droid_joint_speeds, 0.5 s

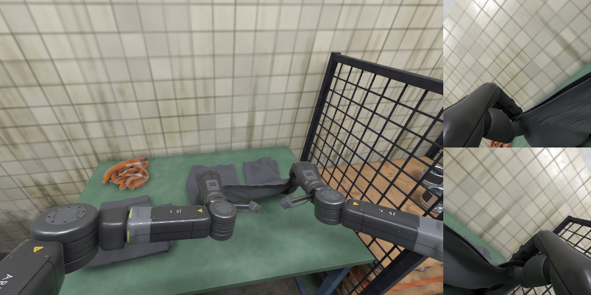R joints 50 66 -73 107 -16 -48 90, 564 -358 1009, 62 -17 -77, 78 -1 63, 0, tips 17 40 125, 22 52 126, 6 48 125, -12 47 122, -28 49 109. L joints 71 6 -100 88 -4 -89 96, 566 -46 1009, 62 14 -77, -78 1 -62, 0, tips 14 -37 124, 22 -49 125, 4 -48 126, -12 -47 122, -28 -88 110. Torso joints 394. Base. Head -9 34. Camera 80 -16 1504, 82 -12 -57, -15 -99 0

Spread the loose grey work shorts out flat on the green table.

[-0.22, 0.09, -0.02, 0.10, -0.23, -0.01, 0.23, 1.00, 0.000, 0.000, 0.000, 0.000, 0.000, 0.000, 0.000, 0.000, 0.000, 0.000, 0.000, 0.000, 0.000, 0.000, 0.000, -0.11, 0.00, -0.11, 0.11, -0.06, -0.13, 0.11, 1.00, 0.000, 0.000, 0.000, 0.000, 0.000, 0.000, 0.000, 0.000, 0.000, 0.000, 0.000, 0.000, 0.000, 0.000, 0.000, 0.000, 0.000, 0.000, 0.000, 0.00, 0.00]
